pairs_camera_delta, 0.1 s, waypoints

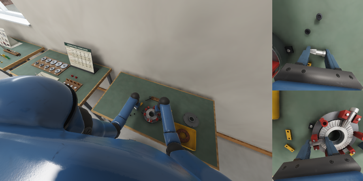R 213 212 870, 0 57 82, -99 9 -6, 48. L -10 181 954, 0 57 82, -79 -50 35, 48. Base. Camera 1759, 0 -58 -82

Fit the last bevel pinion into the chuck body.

R: position x=+0 y=+0 z=+1 rotation rx=+0.0 ry=+0.6 rz=+0.7 grip=+14 | L: position x=+0 y=+0 z=+0 rotation rx=+0.0 ry=+0.0 rz=+0.1 grip=-10 | base forward=+0 left=+0 turn_left=+0.0
